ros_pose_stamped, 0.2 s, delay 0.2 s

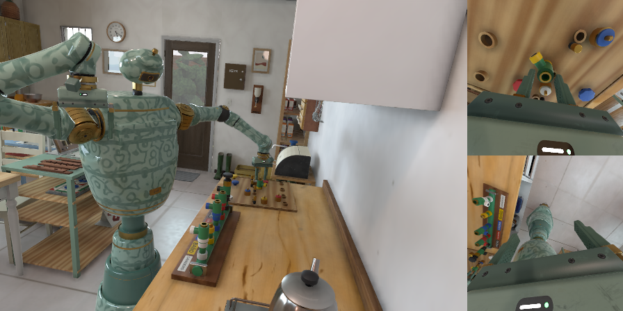R 252 -331 442, 0 0 -100, -50 -87 0, 110. L 263 674 75, 0 0 -100, -70 -72 0, 40. Base. Camera 999 -735 619, -53 80 -26, 82 57 8
right_pose: {position: {x: 0.2515, y: -0.3309, z: 0.4422}, orientation: {x: 0.967, y: -0.256, z: 0.000, w: 0.001}}
right_gripper: {position: 0.1100}
left_pose: {position: {x: 0.2627, y: 0.6738, z: 0.0751}, orientation: {x: 0.927, y: -0.375, z: 0.001, w: 0.001}}
left_gripper: {position: 0.0398}
base: {forward: 0.0000, left: 0.0000, turn_left: 0.000}

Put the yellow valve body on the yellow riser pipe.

right_pose: {position: {x: 0.2514, y: -0.3309, z: 0.4421}, orientation: {x: 0.967, y: -0.256, z: 0.000, w: 0.000}}
left_pose: {position: {x: 0.2613, y: 0.6735, z: 0.0746}, orientation: {x: 0.927, y: -0.375, z: 0.001, w: 0.001}}
left_gripper: {position: 0.0000}
base: {forward: -0.0001, left: 0.0001, turn_left: 0.000}
